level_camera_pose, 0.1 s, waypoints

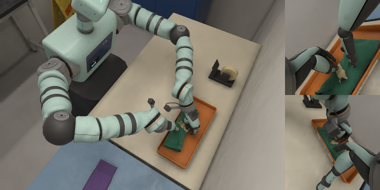R 82 819 348, -23 93 30, 96 26 -8, 81, tips 10 -25 96, 18 94 102, 4 96 104. L 197 851 346, -5 100 -3, -65 -1 76, 8, tips 13 -32 104, 18 -60 105, 4 -46 105. Base. Camera 883, -1 85 52, 100 1 0
R520705337477593530596526492081t500500500i500500500m500500500 L549713337495600497435499576008t500500500i500500500m500500500 B500500500

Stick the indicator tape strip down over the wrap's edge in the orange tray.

R521705337i500501500 L549713337495600497435499576007i500504500
